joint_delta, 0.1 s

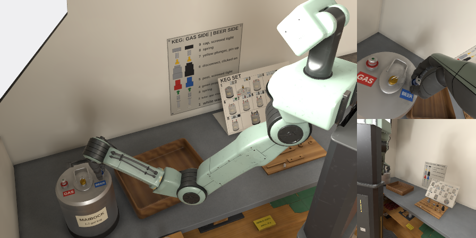R joints -34 36 86 -36 -106 57, 665 266 1025, 0 0 -100, 78 -62 0, 18, tips 20 37 149, 31 74 151, 8 74 150, -14 51 67. Torso joints 699. Base. Camera -234 819 2115, 51 -58 -64, -76 -64 -3

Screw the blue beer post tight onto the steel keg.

R493522459472467573487t499501500i500499499m500500500r500500500 B500500500
